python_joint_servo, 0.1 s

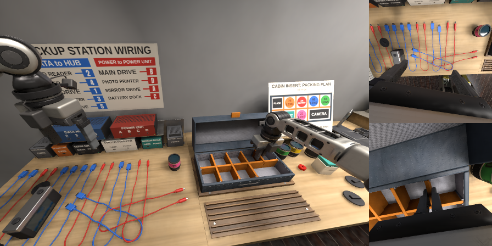R joints 71 34 -75 58 74 -85 7, 566 -277 46, 0 0 -100, 27 -96 0, 7. L joints 142 80 -123 120 106 -102 39, 330 351 273, 0 0 -100, 0 -100 0, 110. Torso joints 465. Base. Head 9 34. Camera 127 13 507, 82 12 -57, 15 -99 0
right.servo_j([1.231, 0.586, -1.314, 1.010, 1.300, -1.478, 0.130])
right.gripper.move(0.007)
left.servo_j([2.487, 1.398, -2.153, 2.092, 1.858, -1.778, 0.681])
left.gripper.move(0.110)
torso.move(0.465)
base.move(0.000, 0.000, 0.000)
head.move(0.149, 0.601)

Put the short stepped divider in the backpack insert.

right.servo_j([1.221, 0.579, -1.315, 0.996, 1.296, -1.466, 0.123])
right.gripper.move(0.000)
left.servo_j([2.486, 1.396, -2.154, 2.091, 1.858, -1.777, 0.681])
head.move(0.147, 0.600)
